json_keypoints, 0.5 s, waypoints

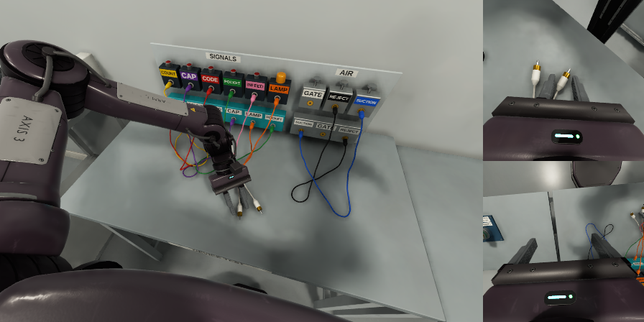R 344 -384 381, 0 0 -100, 0 100 0, 110. L 379 88 19, -50 -41 -76, -64 77 0, 33. Base. Head 14 52. Camera 128 17 583, 60 15 -79, 24 -97 0
{"right": {"points": [343.8, -384.3, 501.0, 343.6, -449.1, 380.9, 343.5, -319.1, 381.1]}, "left": {"points": [438.4, 137.9, 110.6, 361.9, 108.7, 18.9, 395.9, 67.8, 19.0]}, "base": [0.0, 0.0, 0.000], "head": [0.244, 0.906]}

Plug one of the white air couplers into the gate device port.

{"right": {"points": [343.8, -384.1, 501.1, 343.5, -448.8, 381.0, 343.5, -318.8, 381.3]}, "left": {"points": [436.4, 135.6, 106.7, 370.0, 94.4, 15.1, 382.8, 78.7, 15.1]}, "base": [0.0, 0.1, 0.000], "head": [0.243, 0.906]}
